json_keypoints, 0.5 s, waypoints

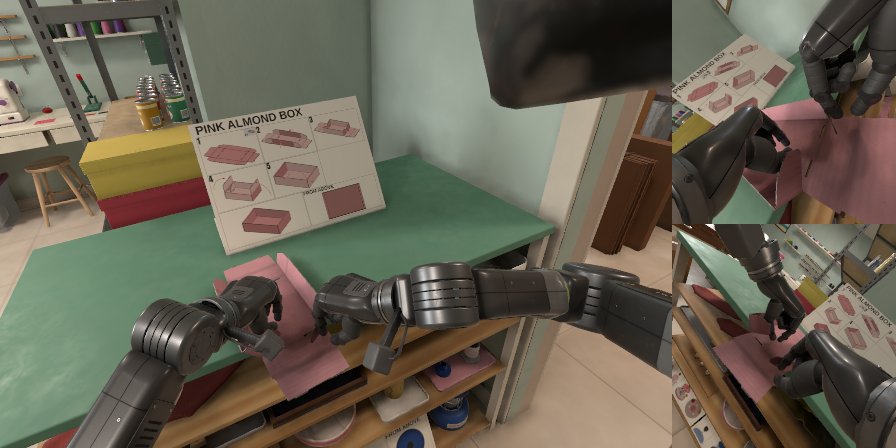R 468 -57 882, 32 13 -94, 87 36 34, 1, tips 15 35 124, 16 58 126, 6 44 74, -10 40 66, -21 39 60. L 558 2 867, 23 -26 -94, -61 71 -35, 0, tips 15 -40 123, 16 -58 125, 6 -43 74, -10 -40 66, -21 -39 60. Camera 117 113 1319, 74 -42 -52, -53 -85 -7
{"right": {"points": [430.4, -72.7, 994.4, 459.5, -60.8, 878.1, 477.3, -53.4, 885.1], "thumb": [15.0, 35.3, 124.2], "index": [16.0, 58.0, 125.7], "middle": [6.1, 43.6, 73.9], "ring": [-9.9, 40.2, 66.0], "little": [-20.9, 39.1, 59.9]}, "left": {"points": [530.1, 33.8, 979.9, 551.6, 9.4, 864.0, 563.8, -4.8, 871.0], "thumb": [15.1, -40.2, 122.5], "index": [16.1, -57.9, 125.3], "middle": [6.2, -43.5, 74.3], "ring": [-9.9, -40.3, 66.0], "little": [-21.4, -39.2, 59.6]}}

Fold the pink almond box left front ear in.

{"right": {"points": [486.1, -66.3, 992.9, 514.7, -54.6, 876.4, 533.1, -46.9, 883.6], "thumb": [14.8, 35.2, 124.2], "index": [15.0, 58.0, 124.7], "middle": [6.1, 43.6, 74.0], "ring": [-9.9, 40.4, 66.8], "little": [-20.7, 39.1, 60.1]}, "left": {"points": [531.2, 32.8, 972.1, 550.4, 10.6, 855.1, 566.0, -7.5, 863.8], "thumb": [15.2, -29.4, 125.9], "middle": [6.1, -43.4, 74.3], "little": [-21.2, -39.3, 59.7]}}
